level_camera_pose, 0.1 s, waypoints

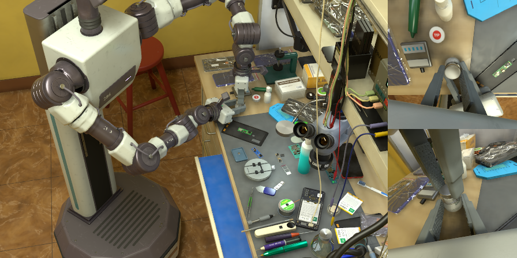R 147 1487 1566, 73 33 59, 63 0 -78, 38. L 148 1458 1567, 0 100 0, -9 0 -100, 32. Camera 1499, -1 72 70, 100 2 0
R537872642573533559563500422038 L537865642500600500491500400032

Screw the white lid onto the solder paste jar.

R537872642573532560563500422026 L537867642500600500491500400022
